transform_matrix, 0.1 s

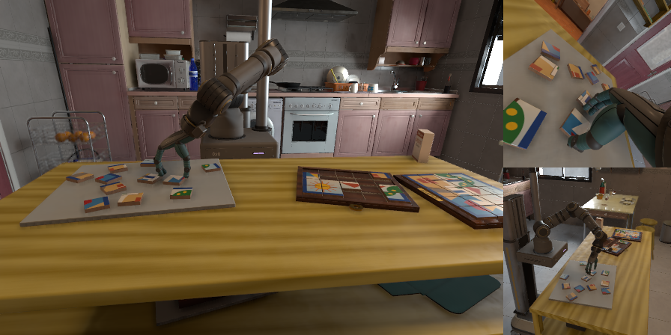R 473 -147 855, -1 -1 -100, -30 -95 1, 51, tips 13 7 105, 18 71 106, 3 71 105. Base. Camera 1123 -35 1095, -93 12 -33, 12 99 2
matrix: 0.953 -0.303 -0.005 0.473 -0.304 -0.953 -0.011 -0.147 -0.002 0.012 -1.000 0.855; gripper: 0.051; thumb: 0.013 0.007 0.105; index: 0.018 0.071 0.106; middle: 0.003 0.071 0.105
base: 0.000 0.000 0.000

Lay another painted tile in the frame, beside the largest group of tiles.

matrix: 0.955 -0.297 0.004 0.473 -0.297 -0.955 -0.006 -0.147 0.005 0.004 -1.000 0.843
